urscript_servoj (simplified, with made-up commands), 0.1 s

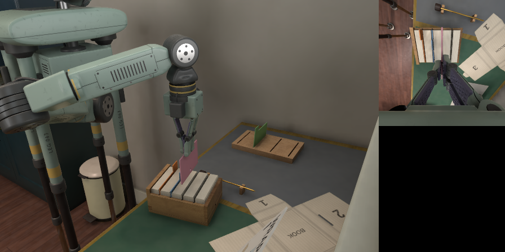R joints 51 108 -68 116 -64 101 -46, 611 77 198, 0 0 -100, 89 45 0, 2. Torso joints 618. Base. Camera 1149 -351 568, -70 58 -41, 65 76 -5
servoj([0.8941, 1.8865, -1.1852, 2.0175, -1.1150, 1.7599, -0.8098])
rq_move(250)
set_torso([0.618])
set_base([0.000, 0.000, 0.0000])

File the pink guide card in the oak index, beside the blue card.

servoj([0.8950, 1.8835, -1.1877, 2.0211, -1.1183, 1.7574, -0.8086])
rq_move(255)
set_base([0.000, 0.000, -0.0001])
